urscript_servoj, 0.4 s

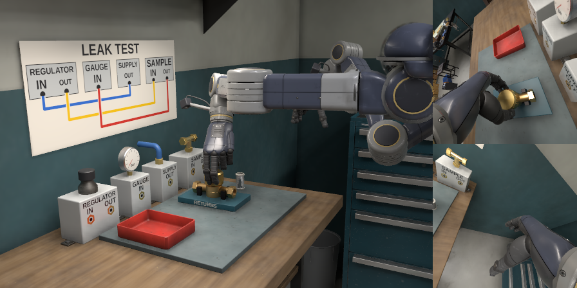R joints -48 61 43 96 -43 -98 -15, 549 -86 185, 0 0 -100, 100 0 0, 96, tips 15 -12 123, 21 106 124, 4 106 125, -13 107 122, -28 104 102. L joints 29 90 -94 56 81 -110 154, 561 287 89, 13 -16 -98, 62 -76 20, 44, tips 15 -15 124, 23 -75 126, 5 -73 126, -11 -43 56, -22 -42 51. Torso joints 575. Base. Camera -306 997 427, 75 -62 -22, -64 -77 -2
servoj([-0.8356, 1.0730, 0.7518, 1.6704, -0.7492, -1.7100, -0.2702]) # right
rq_move(0) # right
set_thumb([0.015, -0.012, 0.123]) # right
set_index([0.021, 0.106, 0.124]) # right
set_middle([0.004, 0.106, 0.125]) # right
set_ring([-0.013, 0.107, 0.122]) # right
set_little([-0.028, 0.104, 0.102]) # right
servoj([0.5143, 1.5632, -1.6348, 0.9822, 1.4105, -1.9147, 2.6933]) # left
rq_move(137) # left
set_thumb([0.015, -0.015, 0.124]) # left
set_index([0.023, -0.075, 0.126]) # left
set_middle([0.005, -0.073, 0.126]) # left
set_ring([-0.011, -0.043, 0.056]) # left
set_little([-0.022, -0.042, 0.051]) # left
set_torso([0.575])
set_base([0.000, 0.000, 0.0000])

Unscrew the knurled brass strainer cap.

servoj([-0.8375, 1.0669, 0.7548, 1.6712, -0.7459, -1.7056, -0.2683]) # right
servoj([0.5648, 1.5819, -1.6671, 1.1063, 1.3476, -1.8270, 2.4372]) # left
rq_move(103) # left
set_thumb([0.015, -0.008, 0.124]) # left
set_index([0.023, -0.084, 0.126]) # left
set_middle([0.006, -0.083, 0.126]) # left
set_ring([-0.010, -0.043, 0.056]) # left
set_little([-0.022, -0.042, 0.053]) # left
set_torso([0.577])
set_base([0.000, 0.000, -0.0001])
